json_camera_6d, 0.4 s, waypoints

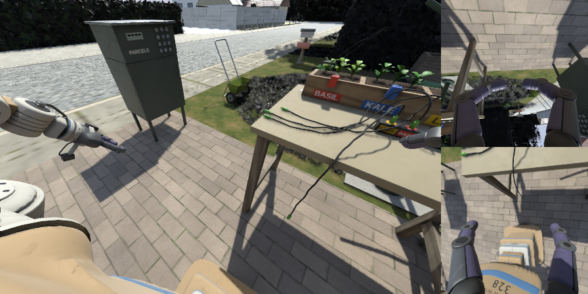R 304 37 168, -4 37 93, 76 61 -21, 126, tips 0 -74 146, 0 74 147. L -375 -2 550, 25 27 93, -84 -42 34, 25, tips 0 21 130, 0 -20 130. Base. Head 29 42. Camera 1149, 0 -74 -67
{"right": {"position": [0.304, 0.037, 0.168], "rotation": [0.645, -0.702, 0.302, 0.763, 0.611, -0.210], "gripper": 0.126, "thumb": [0.000, -0.074, 0.146], "index": [0.000, 0.074, 0.147]}, "left": {"position": [-0.375, -0.002, 0.550], "rotation": [-0.480, 0.868, -0.124, -0.842, -0.417, 0.343], "gripper": 0.025, "thumb": [0.000, 0.021, 0.130], "index": [0.000, -0.020, 0.130]}, "base": [0.000, 0.000, 0.000], "head": [0.498, 0.733]}

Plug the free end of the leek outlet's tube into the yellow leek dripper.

{"right": {"position": [0.303, 0.051, 0.193], "rotation": [0.686, -0.668, 0.288, 0.727, 0.650, -0.223], "gripper": 0.107, "thumb": [0.000, -0.061, 0.146], "index": [0.000, 0.062, 0.147]}, "left": {"position": [-0.375, -0.002, 0.550], "rotation": [-0.480, 0.868, -0.124, -0.842, -0.417, 0.343], "gripper": 0.024, "thumb": [0.000, 0.021, 0.130], "index": [0.000, -0.021, 0.131]}, "base": [0.000, 0.000, 0.000], "head": [0.498, 0.733]}
